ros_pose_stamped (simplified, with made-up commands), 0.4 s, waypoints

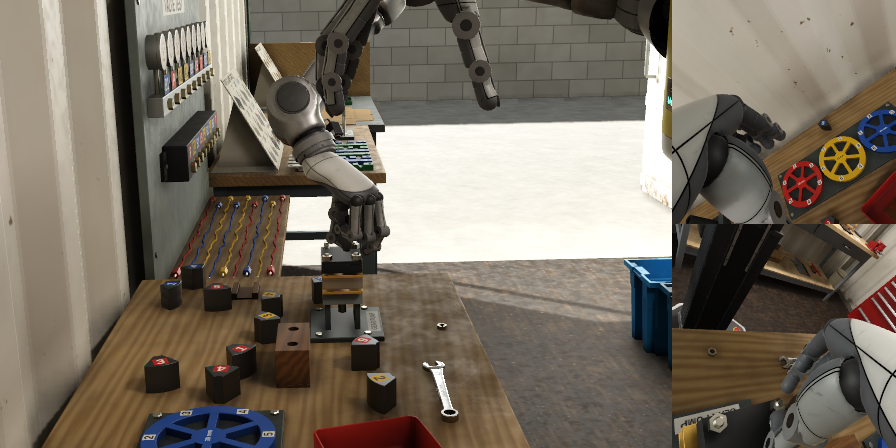R 528 -193 979, 1 1 -100, -73 69 0, 10, tips 17 32 122, 18 69 124, 7 47 80, -11 44 71. L 499 342 1266, 0 0 -100, -100 0 0, 104, tips 9 10 133, 25 -112 135, 6 -113 135, -11 -113 131. Base. Camera 570 1071 1349, -1 -97 -25, -100 2 -2
right_pose: {position: {x: 0.5284, y: -0.1931, z: 0.9785}, orientation: {x: -0.396, y: 0.918, z: 0.003, w: 0.007}}
right_gripper: {position: 0.0097}
right_thumb: {thumb_x: 0.0167, thumb_y: 0.0324, thumb_z: 0.1221}
right_index: {index_x: 0.0179, index_y: 0.0695, index_z: 0.1237}
right_middle: {middle_x: 0.0071, middle_y: 0.0471, middle_z: 0.0798}
right_ring: {ring_x: -0.0105, ring_y: 0.0436, ring_z: 0.0714}
left_pose: {position: {x: 0.4994, y: 0.3418, z: 1.2657}, orientation: {x: 0.708, y: -0.707, z: -0.001, w: 0.000}}
left_gripper: {position: 0.1037}
left_thumb: {thumb_x: 0.0088, thumb_y: 0.0099, thumb_z: 0.1331}
left_index: {index_x: 0.0249, index_y: -0.1125, index_z: 0.1348}
left_middle: {middle_x: 0.0065, middle_y: -0.1126, middle_z: 0.1353}
left_ring: {ring_x: -0.0114, ring_y: -0.1131, ring_z: 0.1313}
base: {forward: 0.0000, left: 0.0000, turn_left: 0.000}

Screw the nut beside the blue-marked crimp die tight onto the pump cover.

right_pose: {position: {x: 0.5278, y: -0.1921, z: 0.9795}, orientation: {x: -0.762, y: 0.648, z: 0.001, w: 0.000}}
right_gripper: {position: 0.0098}
right_thumb: {thumb_x: 0.0165, thumb_y: 0.0322, thumb_z: 0.1220}
right_index: {index_x: 0.0179, index_y: 0.0700, index_z: 0.1236}
right_middle: {middle_x: 0.0071, middle_y: 0.0472, middle_z: 0.0800}
right_ring: {ring_x: -0.0105, ring_y: 0.0430, ring_z: 0.0711}
left_pose: {position: {x: 0.4993, y: 0.3427, z: 1.2653}, orientation: {x: 0.708, y: -0.707, z: -0.001, w: 0.000}}
